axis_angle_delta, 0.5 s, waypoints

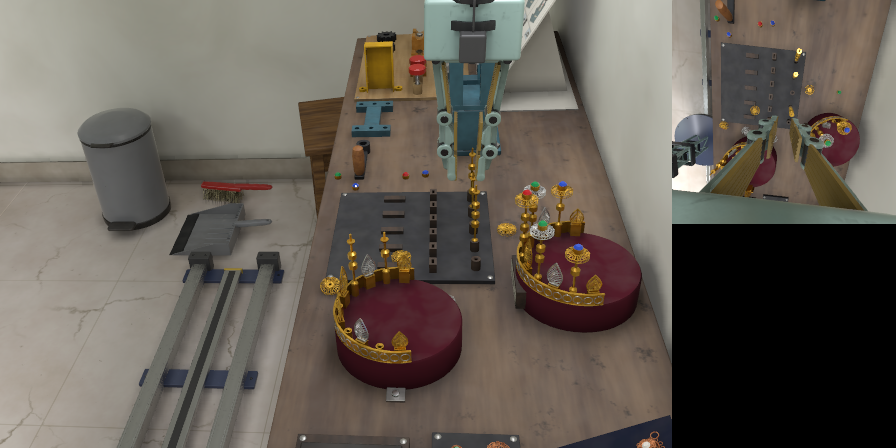R 696 468 174, -2 -1 -100, 100 -3 -2, 25. Camera 658 -476 730, -13 81 -57, 99 11 -8

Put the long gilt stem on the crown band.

position: 1.6 1.3 -1.6; rotation: 0.40 -0.54 0.74 2.1
